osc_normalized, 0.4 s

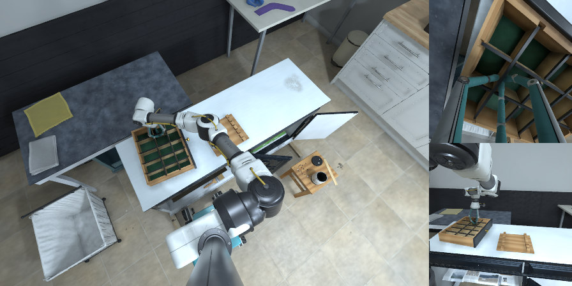R 656 61 48, -5 6 -100, -100 3 5, 4, tips 0 -9 198, 4 7 200, -6 6 199. Camera 31 -30 1157, 34 -17 -92, -45 -89 0

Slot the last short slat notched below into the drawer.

[-0.016, -0.027, 0.241, -0.006, -0.008, 0.000, 0.79, 0.000, -0.073, 0.004, 0.072, 0.034, 0.005, -0.060, 0.028, 0.004]
